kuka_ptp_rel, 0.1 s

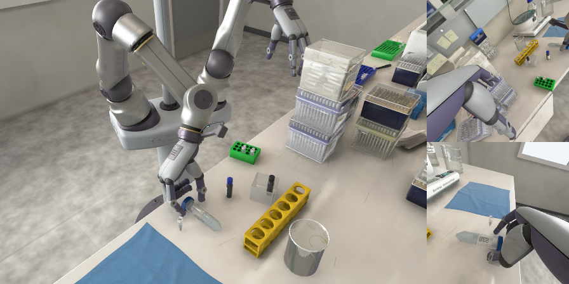R joints -20 37 108 -74 58 159, 599 -189 25, 35 13 -93, 17 -98 -7, 22, tips 16 19 137, 25 80 138, 6 36 99, -11 30 88. L joints -33 -5 115 -43 54 49, 408 201 235, -1 -3 -100, -100 -3 1, 106, tips 17 12 136, 28 -115 137, 6 -116 138, -18 -116 134. Camera 1067 -378 596, -70 38 -61, 47 88 1

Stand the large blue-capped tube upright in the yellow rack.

R: PTP_REL {A1 0.05, A2 0.04, A3 0.08, A4 -0.10, A5 -0.06, A6 0.12}
R: GRIP(16.6)
R: SET_thumb({thumb_x 0.0, thumb_y 1.1, thumb_z 0.0})
R: SET_index({index_x -0.2, index_y -2.2, index_z 0.0})
